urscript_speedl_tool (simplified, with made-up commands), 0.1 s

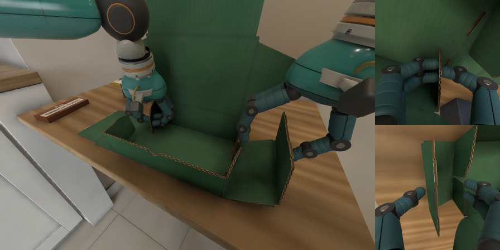R 144 160 172, -18 98 8, -89 -20 41, 62, tips 0 -29 144, 12 50 143, -12 50 143. L -88 214 319, 2 97 24, -100 1 4, 0, tips 0 11 128, 12 -5 130, -12 -4 129. Base. Head 12 35. Camera 240, 0 57 82, 100 0 0

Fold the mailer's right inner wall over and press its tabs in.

right: speedl(in_tool([0.003, -0.005, -0.002, -0.12, -0.02, 0.00]), a=5)
right: rq_move(112)
right: set_thumb([0.000, 0.000, 0.000])
right: set_index([0.000, 0.020, 0.004])
right: set_middle([0.000, 0.020, 0.004])
left: speedl(in_tool([0.000, 0.000, 0.000, 0.00, 0.00, 0.00]), a=5)
left: rq_move(254)
left: set_thumb([0.000, 0.000, 0.000])
left: set_index([0.000, 0.000, 0.000])
left: set_middle([0.000, 0.000, 0.000])
set_base([0.000, 0.000, 0.00])
set_head([0.00, 0.00])
